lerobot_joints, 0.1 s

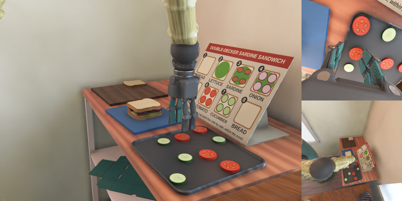R joints 141 32 6 114 -52 -36 40, 652 -370 56, 0 1 -100, -18 -98 -1, 56. Torso joints 672. Base. Camera 40 -897 394, 64 70 -32, 74 -67 0
{"j1.pos": 141.2, "j2.pos": 32.3, "j3.pos": 5.6, "j4.pos": 114.5, "j5.pos": -52.4, "j6.pos": -36.3, "j7.pos": 39.7, "grip.pos": 50, "t1.pos": 672.1, "forward.pos": 0.0, "left.pos": 0.0, "turn_left.pos": 0.0}

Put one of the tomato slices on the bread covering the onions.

{"j1.pos": 140.7, "j2.pos": 33.2, "j3.pos": 4.8, "j4.pos": 114.0, "j5.pos": -53.6, "j6.pos": -36.0, "j7.pos": 39.3, "grip.pos": 50, "t1.pos": 672.0, "forward.pos": 0.0, "left.pos": 0.0, "turn_left.pos": 0.0}
